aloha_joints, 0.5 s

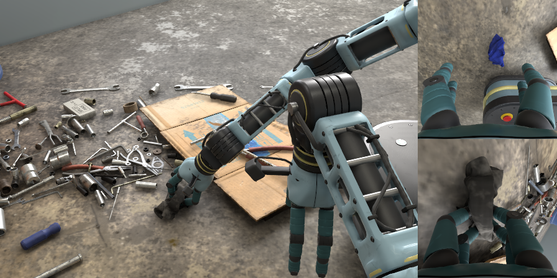R joints 51 20 -81 57 23 -50 74, 633 -171 23, 58 -13 -81, 79 -18 59, 1, tips 18 -18 129, 19 -1 130, -19 7 133, -19 -8 133. L joints 51 53 -42 131 82 -115 157, 360 200 306, 0 0 -100, 0 -100 0, 112, tips 19 66 131, 19 -66 131, -19 -66 131, -19 66 131. Torso joints 9. Camera 441 682 813, 10 -81 -58, -99 -11 -2
[0.891, 0.920, -0.740, 2.285, 1.423, -2.015, 2.735, 1.00, 0.019, 0.066, 0.131, 0.019, -0.066, 0.131, -0.019, -0.066, 0.131, -0.019, 0.066, 0.131, 0.892, 0.342, -1.412, 0.993, 0.394, -0.868, 1.296, 0.01, 0.018, -0.018, 0.129, 0.019, -0.001, 0.130, -0.019, 0.007, 0.133, -0.019, -0.008, 0.133, 0.009]

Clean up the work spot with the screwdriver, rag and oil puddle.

[0.892, 0.919, -0.740, 2.283, 1.424, -2.016, 2.735, 1.00, 0.019, 0.066, 0.131, 0.019, -0.066, 0.131, -0.019, -0.066, 0.131, -0.019, 0.066, 0.131, 0.880, 0.357, -1.417, 1.024, 0.381, -0.884, 1.310, 0.00, 0.019, 0.001, 0.120, 0.019, -0.030, 0.107, -0.019, -0.029, 0.106, -0.019, 0.029, 0.106, 0.009]
